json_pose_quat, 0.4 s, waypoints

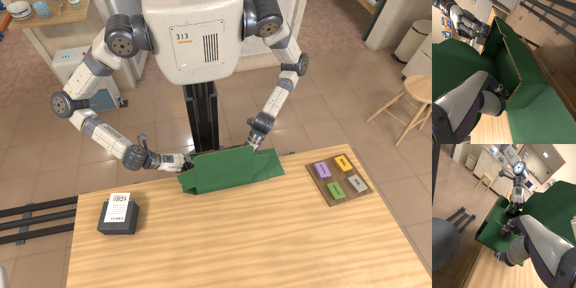R 297 -137 881, 0 23 -97, -1 97 23, 41, tips 15 19 125, 23 74 125, 6 75 125, -10 40 66, -22 39 60. L 331 121 834, 45 8 -89, -18 98 -1, 0, tips 15 -36 124, 24 -48 125, 6 -48 123, -10 -43 56, -22 -42 51. Base. Camera 804 -64 1762, -56 8 -82, 19 98 -4
{"right": {"position": [0.297, -0.137, 0.881], "rotation": [0.001, 0.006, -0.993, -0.115], "gripper": 0.041, "thumb": [0.015, 0.019, 0.125], "index": [0.023, 0.074, 0.125], "middle": [0.006, 0.075, 0.125], "ring": [-0.010, 0.040, 0.066], "little": [-0.022, 0.039, 0.060]}, "left": {"position": [0.331, 0.121, 0.834], "rotation": [0.234, -0.087, 0.968, 0.018], "gripper": 0.000, "thumb": [0.015, -0.036, 0.124], "index": [0.024, -0.048, 0.125], "middle": [0.006, -0.048, 0.123], "ring": [-0.010, -0.043, 0.056], "little": [-0.022, -0.042, 0.051]}, "base": [0.000, 0.000, 0.000]}

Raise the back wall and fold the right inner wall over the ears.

{"right": {"position": [0.296, -0.132, 0.876], "rotation": [0.001, 0.005, -0.993, -0.117], "gripper": 0.049, "thumb": [0.015, 0.018, 0.125], "index": [0.024, 0.085, 0.127], "middle": [0.007, 0.079, 0.126], "little": [-0.022, 0.039, 0.059]}, "left": {"position": [0.330, 0.122, 0.829], "rotation": [0.229, -0.087, 0.969, 0.018], "thumb": [0.025, -0.071, 0.106], "index": [0.019, -0.033, 0.118], "middle": [0.004, -0.030, 0.110], "ring": [-0.010, -0.042, 0.056], "little": [-0.021, -0.041, 0.051]}}
